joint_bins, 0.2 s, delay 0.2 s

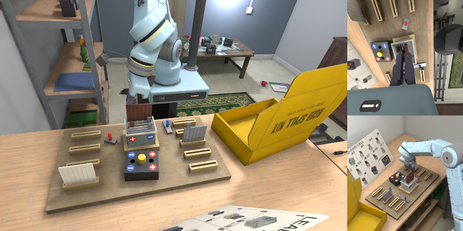R joints 40 27 29 96 -55 71 -105, 536 -224 189, 1 -31 -95, -100 0 -2, 4. Torso joints 484. Camera 1003 -245 513, -74 24 -63, 25 97 8

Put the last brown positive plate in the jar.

126 133 125 135 125 117 139 0 128
